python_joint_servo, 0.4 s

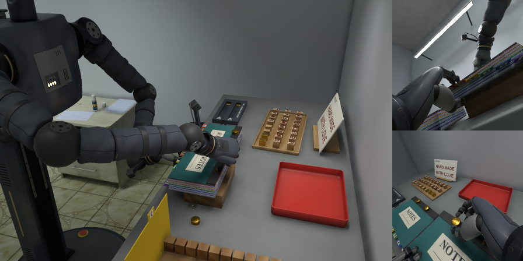R joints 73 19 -92 71 96 -26 33, 619 81 886, -24 62 -75, 93 36 0, 13, tips 15 29 123, 16 69 124, 6 45 63, -10 43 56, -22 42 51. L joints 28 32 -90 92 -88 -90 120, 501 114 848, 99 2 -17, -17 -1 -99, 34, tips 15 -21 124, 24 -71 125, 6 -71 125, -11 -43 55, -22 -42 51. Torso joints 684. Base. Camera 846 -816 1433, -29 84 -45, 95 32 -2
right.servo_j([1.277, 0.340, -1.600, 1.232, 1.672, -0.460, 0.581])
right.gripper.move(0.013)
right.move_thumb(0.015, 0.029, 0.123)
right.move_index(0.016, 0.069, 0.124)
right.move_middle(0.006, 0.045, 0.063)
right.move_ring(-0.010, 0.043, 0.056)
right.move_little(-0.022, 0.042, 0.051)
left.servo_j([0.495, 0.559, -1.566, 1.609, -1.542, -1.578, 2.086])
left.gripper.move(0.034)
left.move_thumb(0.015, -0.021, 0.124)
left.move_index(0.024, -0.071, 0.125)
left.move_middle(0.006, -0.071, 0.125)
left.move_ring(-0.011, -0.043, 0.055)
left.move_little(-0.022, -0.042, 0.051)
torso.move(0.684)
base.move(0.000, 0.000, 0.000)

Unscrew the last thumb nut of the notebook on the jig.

right.servo_j([1.277, 0.341, -1.601, 1.235, 1.668, -0.459, 0.586])
right.gripper.move(0.020)
right.move_thumb(0.015, 0.022, 0.124)
right.move_index(0.015, 0.073, 0.125)
right.move_middle(0.006, 0.043, 0.073)
right.move_ring(-0.010, 0.041, 0.062)
right.move_little(-0.022, 0.040, 0.056)
left.servo_j([0.494, 0.563, -1.567, 1.620, -1.538, -1.576, 2.080])
left.gripper.move(0.019)
left.move_thumb(0.020, -0.068, 0.103)
left.move_index(0.021, -0.048, 0.118)
left.move_middle(0.006, -0.051, 0.117)
left.move_ring(-0.010, -0.044, 0.055)
